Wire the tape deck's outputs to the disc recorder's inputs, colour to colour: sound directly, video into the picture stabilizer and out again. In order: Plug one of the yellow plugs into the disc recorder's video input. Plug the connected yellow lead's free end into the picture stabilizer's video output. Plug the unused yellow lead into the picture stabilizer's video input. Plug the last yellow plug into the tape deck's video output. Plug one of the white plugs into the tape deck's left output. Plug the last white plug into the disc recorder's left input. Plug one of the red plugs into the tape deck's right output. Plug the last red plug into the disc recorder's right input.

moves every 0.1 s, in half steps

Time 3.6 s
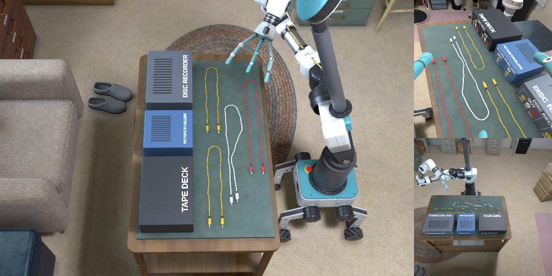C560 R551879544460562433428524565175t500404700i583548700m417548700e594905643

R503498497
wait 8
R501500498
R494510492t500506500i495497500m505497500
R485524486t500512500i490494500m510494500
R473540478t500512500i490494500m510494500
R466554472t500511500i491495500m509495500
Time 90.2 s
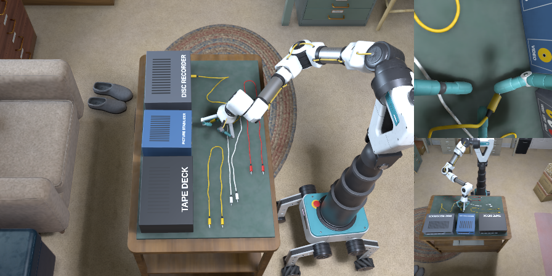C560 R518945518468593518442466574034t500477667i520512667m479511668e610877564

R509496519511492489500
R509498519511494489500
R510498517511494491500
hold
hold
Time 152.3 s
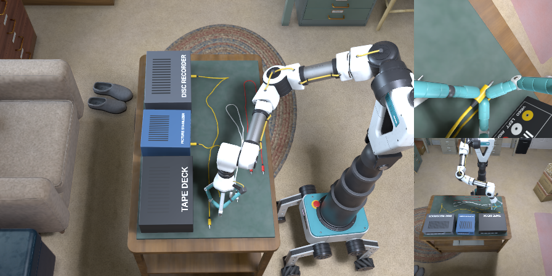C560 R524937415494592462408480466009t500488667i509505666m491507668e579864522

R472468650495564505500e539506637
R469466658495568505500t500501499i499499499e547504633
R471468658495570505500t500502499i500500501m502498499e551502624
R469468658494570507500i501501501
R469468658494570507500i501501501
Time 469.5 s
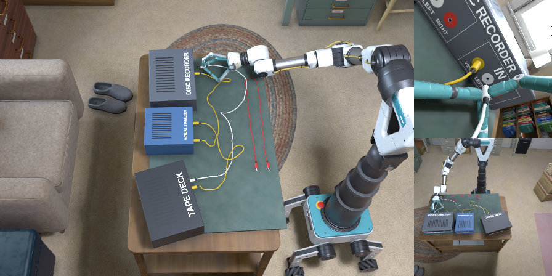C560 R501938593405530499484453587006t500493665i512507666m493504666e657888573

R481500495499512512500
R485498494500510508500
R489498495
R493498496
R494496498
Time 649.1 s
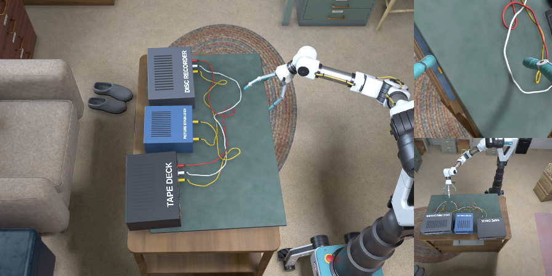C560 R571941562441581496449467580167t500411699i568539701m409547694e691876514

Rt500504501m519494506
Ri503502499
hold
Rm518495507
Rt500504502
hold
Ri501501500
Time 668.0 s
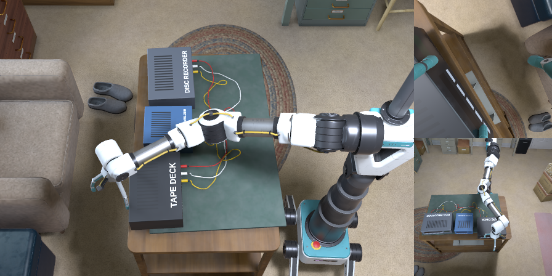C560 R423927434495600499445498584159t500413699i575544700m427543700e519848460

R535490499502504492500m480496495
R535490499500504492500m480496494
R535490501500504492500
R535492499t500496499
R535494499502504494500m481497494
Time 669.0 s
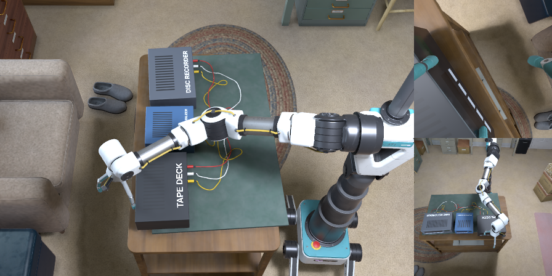C560 R429927434499600499445500584160t500413699i575544700m426543699e521851464

R533494501m480496494
R533494501
R534494499e495494495
R534494499
R534494499m480496495
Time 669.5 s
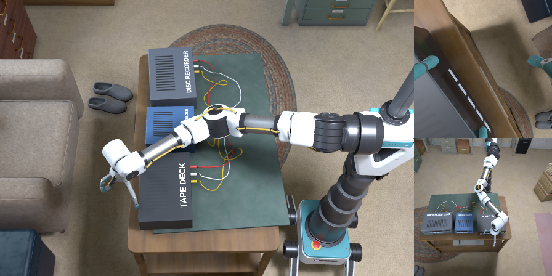C560 R432926434499600499445500584160t500414699i575544700m425544699e523852468

R533494501t500496499
R531496500
R531498500
R529502500t500495499
R531504500
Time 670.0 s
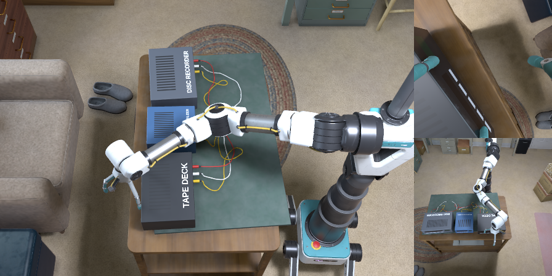C560 R435927434499600499445500584160t500415700i575544700m426545700e524854470

R533504501m480494495
R534504503t500494499
R534504503m477491494
R536508506t500493498m476490494
R534512505t500496499i499499500m485491497
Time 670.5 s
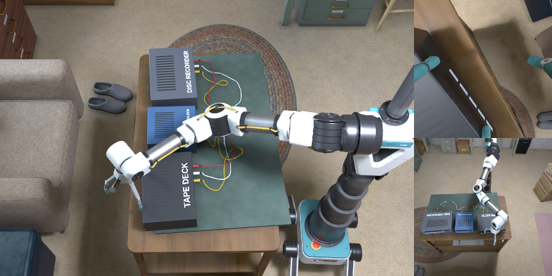C560 R436928433499600499445500584158t500416700i575544700m429548700e525854471

R510490503499500502500t500503500i493496502m500490501
Rt500506501i489494502m506488502
Rt500506501i491494502m506487502
hold
Ri498498500
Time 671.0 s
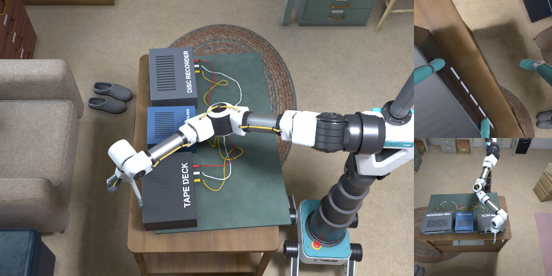C560 R437926433498600499445500584136t500424702i564537702m439540702e525854471

hold
R502500499t500497499i502502499m495499499
R490498497t500495499i505503499m493500499
R478492498t500495499i506504499m491501499
R476470498t500495499i507504498m490504498
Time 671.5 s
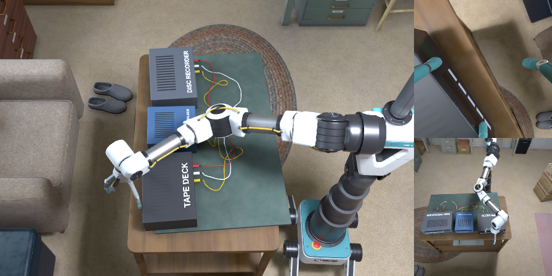C560 R435926433499600499445500584145t500419701i568539701m433539701e523853469

R482444499t500495499i507504498m492504498
R492426498499500502500t500496499m495503499
R501442498
R505466497
hold
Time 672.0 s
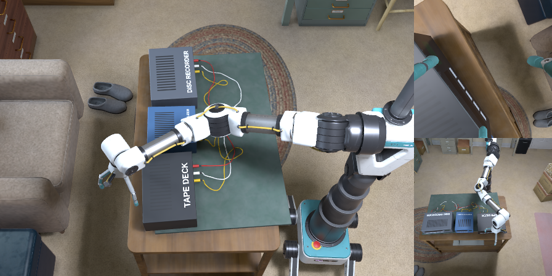C560 R432916433498600499445500584160t500414699i574543699m425543700e521850467

hold
R502496501
R502482501
R502466499499500502500
R516448494500500508500
R532438490500500516500
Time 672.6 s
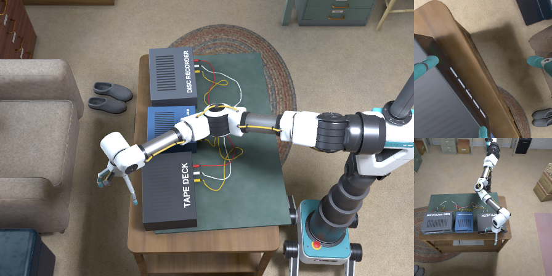C560 R432912433497600499445499584159t500414699i574543699m425543700e522850468

R551440487499500527500
R567450483499500535500
R572460480498500537500e560552570
R567468481499500535500
R554474484499498527500
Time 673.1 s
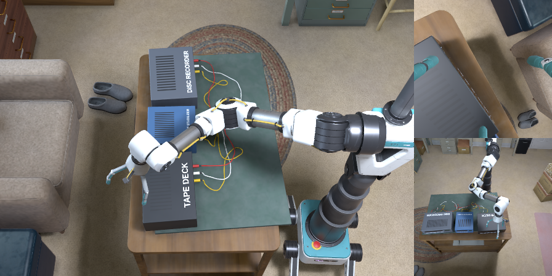C560 R442902429474597499447487584160t500414699i574543699m425543700e533860482

R541482486499498520500
hold
R514494495
hold
hold
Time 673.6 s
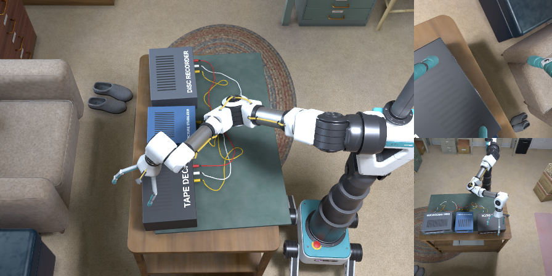C560 R446900428466594498448483583160t500414699i574543699m425543700e538863486

hold
hold
hold
R500498500
R496498499
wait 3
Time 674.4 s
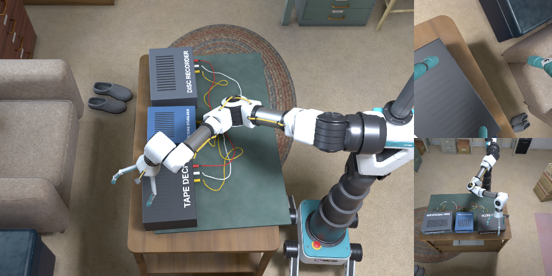C560 R446900428466594498447483583160t500414699i574543699m425543700e537863485

hold
hold
B496504500
B490512500
B483521500
B477529500
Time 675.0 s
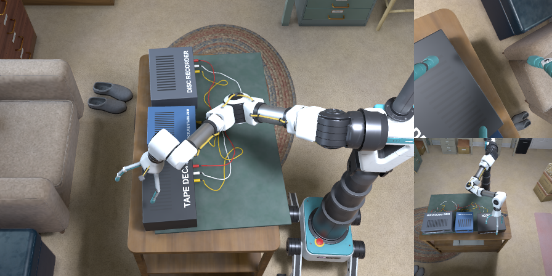C560 R451901432466594498447483583160t500414699i574543699m425543700e542863489

B470536500
B465542500
B461546500
B458549500
B456550500
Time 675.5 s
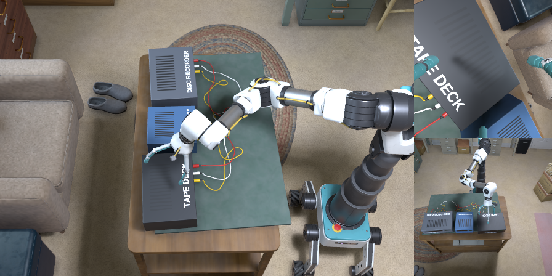C560 R477900451466594498448483583160t500414699i574543699m425543700e566863507

B456551500
B457551500
B459549500
B462545500
B466540500
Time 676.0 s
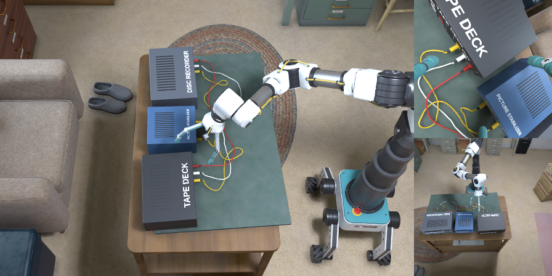C560 R504900472466594498448483583160t500414699i574543699m425543700e592863528

B471534500
B477527500
B484519500
B491510500
hold
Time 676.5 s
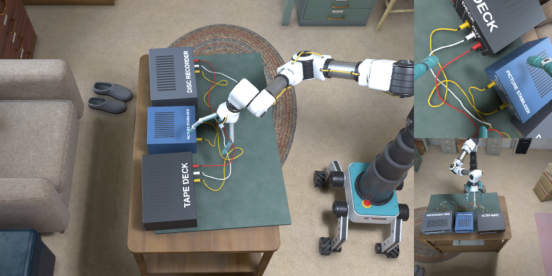C560 R515900481466594498448483583160t500414699i574543699m425543700e605863538

hold
hold
hold
hold
R508492500
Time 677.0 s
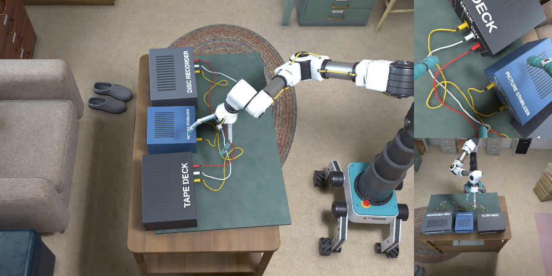C560 R514900481466594498447483583160t500414699i574543699m425543700e605863538

hold
hold
hold
hold
R517500490499500502500
R534504480499500504500
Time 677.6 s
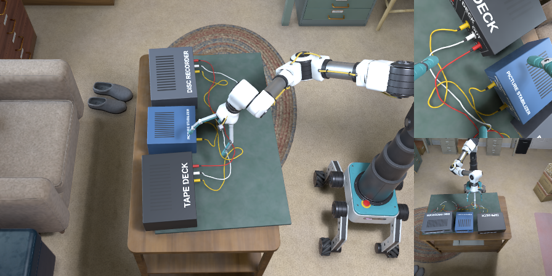C560 R515900480466594498447483583160t500414699i574543699m425543700e606863539

R559512466500500506500
R578518457500500508500
R598524446500500508500e532530513
R608526440499500510500e534530513
R615526436499500510500e530528510
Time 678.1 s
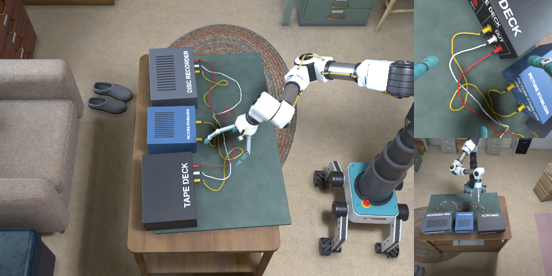C560 R532905470460591498449479583160t500414699i574543699m425543700e612869541

R617528435499500510500e528528505
R616528432499500510500e521526499
R616528432497500510500e516524494
R615528434497500512500e513522491
R617530436497500510500e508522486
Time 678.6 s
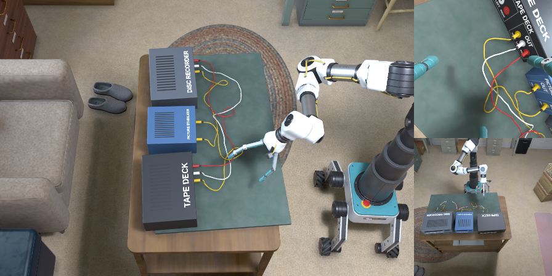C560 R554911457452588497451476584160t500414699i574543699m425543700e617874541

R616536438499500510500e503522480
R616542440500500508500e501522475
R614550446500500506500e499522475
R610556453499500504500e503526474
R601562463e518538478
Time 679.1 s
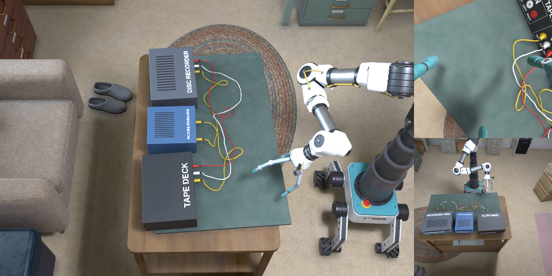C560 R577920445447585497453473584160t500414699i574543699m425543700e617879536

R588562472e546558477
R572554480e562566479
R554542486e567562483
R534524491e549542488
Re526522495
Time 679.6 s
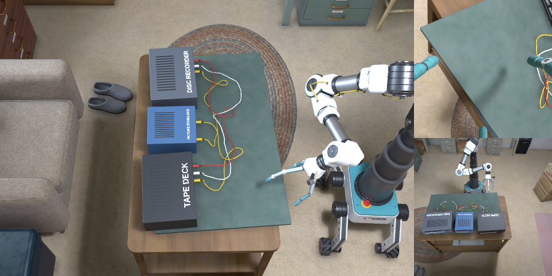C560 R589930442447585497453473584160t500414699i574543699m425543700e627890532

hold
hold
hold
R500512500500498500500e520512503
R498528499e538522504
R496544501
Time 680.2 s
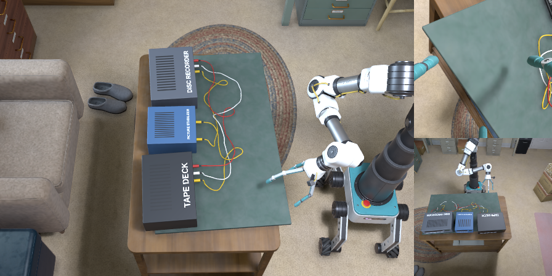C560 R589931442448585497452474584160t500414699i574543699m425543700e631893532

R494552500499498502500
R494552498
R494546498500496500500
R498530499
R500514500500498500500
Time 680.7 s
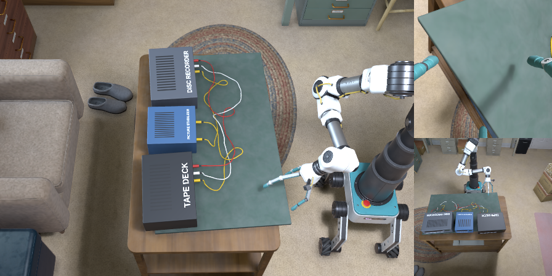C560 R587941441447585496451473583160t500414699i574543699m425543700e635894533

hold
hold
hold
R500498500
R496498499
R492498500
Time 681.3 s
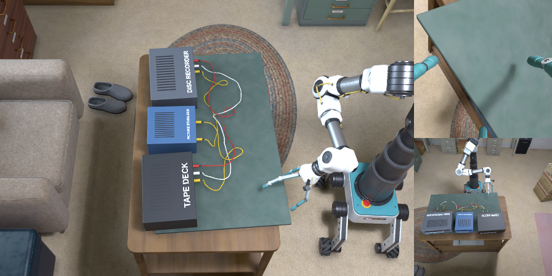C560 R587942441447585496450473583160t500414699i574543699m425543700e636894533

R490498499
R490498499
R488498499e488494499
R488496497e486494498
R486496496
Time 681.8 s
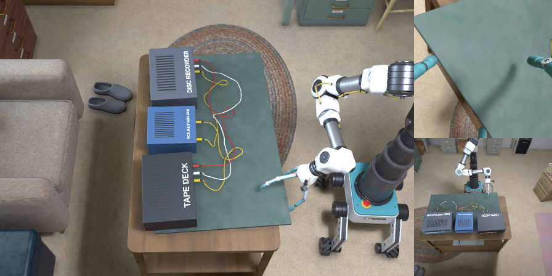C560 R584942441448585496450474583161t500413699i574543699m424543699e634894533

R487496494
R484496491m503501500
R482498489
R480498488t500502501m506502501
R476498487m507502502
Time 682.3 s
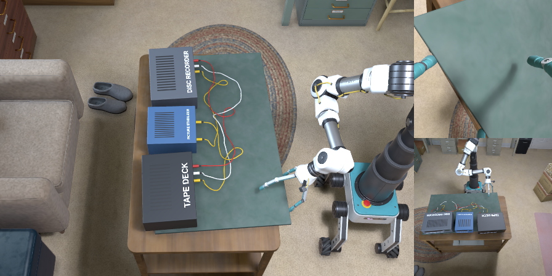C560 R584942440449586496449474582163t500412699i574543699m420542698e633893532

R475496487t500503501m509502502
R471496484m511502502
R467496483m513502503
R465496482t500503501m515503503
R462496481t500504502m517503504
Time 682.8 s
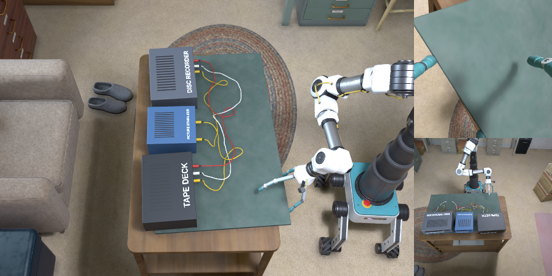C560 R583942440451587495446474580165t500412699i574543699m417542697e631893531

R460496479m519503504
R458496478m521503504
R495504496500500500500t500505501m523503504
R496504499m525503505
Rt500504501m527504505
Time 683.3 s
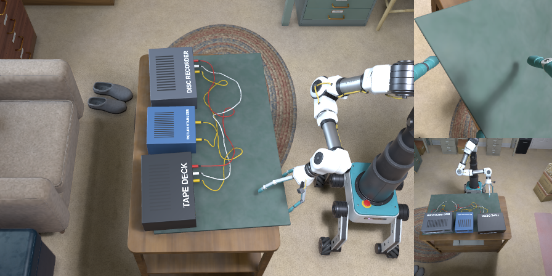C560 R583943439453588495445475580163t500415700i574543699m418543697e631893531

Rm528504505
Rm528503505
Rt500502501m529503505
Rm529502505
R489500495497500510500m530502505
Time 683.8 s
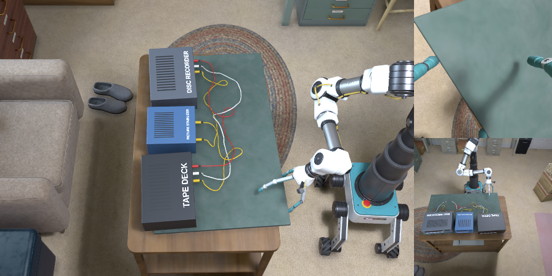C560 R583943439453588496447475581162t500415700i574543699m421545698e632894530

R486500492495502517500t500501500e501498504
R482500489495502519500m530501504
R476500487m530500505
R471498486m531498505
R467498483
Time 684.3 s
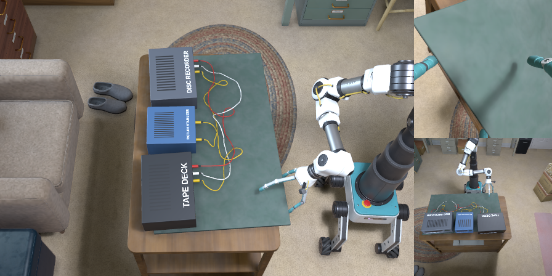C560 R583943439448586497450473582163t500414699i574543699m422546698e633895530

R464498482m532497505
R460498481m534497505
R456498478m535496505
R454498477m537496506
R454498477493502511500m539496506
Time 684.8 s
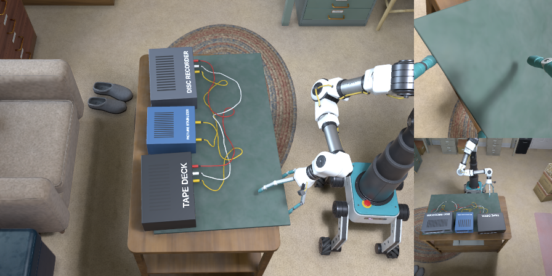C560 R582943438450586498448472581165t500412699i574543699m418545697e631895528

Rm542495506
R461498483t500504501m544496506
Rm545495506
Rt500505502m546495506
Rm548495506
R463496484t500506502m549495506
R459498483m550494506
R454498479t500507502m552494506
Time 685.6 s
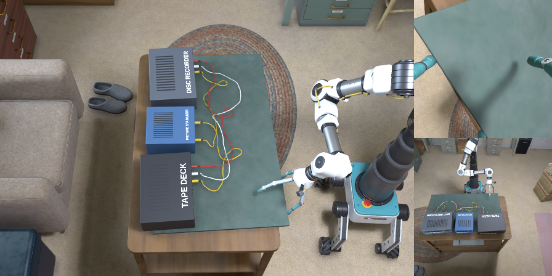C560 R581943438450586498449472581165t500412699i574543699m418545697e631895527

R451496476m553494506
R449496476t500507502
R452498479m553495505e486492498
R457498482t500508502m553495505
Rm554495505
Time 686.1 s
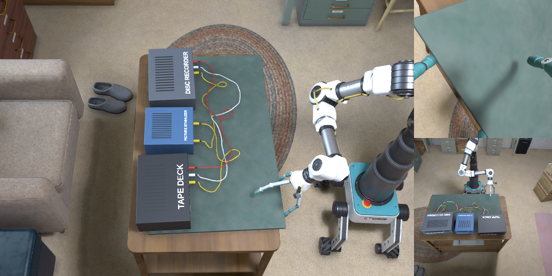C560 R578943435449586499451472582164t500412699i574543699m420544698e629895525

Rm554496505
Rt500509502
hold
Rm554496504
Rt500509502m555497504
R472496495
R485498502t500509502
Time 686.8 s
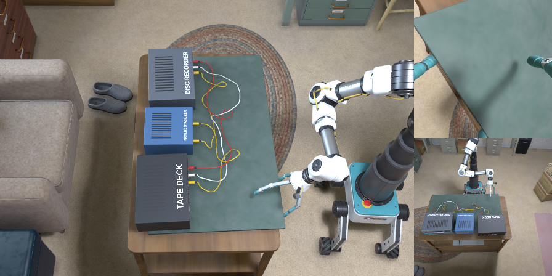C560 R578943435449586499451472583163t500413699i574543699m420545698e629895524

R499498510
R515498514t500509502m553497504
R527498516e521494537
R534498511e518494532
R528496504t500494499m537498501
